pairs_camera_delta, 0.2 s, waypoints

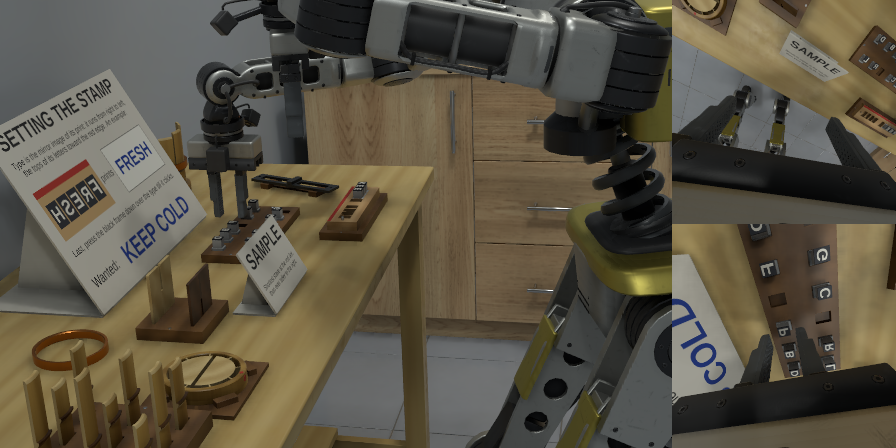R -172 -24 1826, 6 94 34, 97 3 -24, 29. L -55 -143 1483, 6 94 34, -5 -34 94, 110. Base. Camera 1427, -6 -94 -34

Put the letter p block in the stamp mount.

R: position x=+0 y=+7 z=+2 rotation rx=-0.5 ry=+0.5 rz=+0.2 | base forward=+0 left=+0 turn_left=+0.0
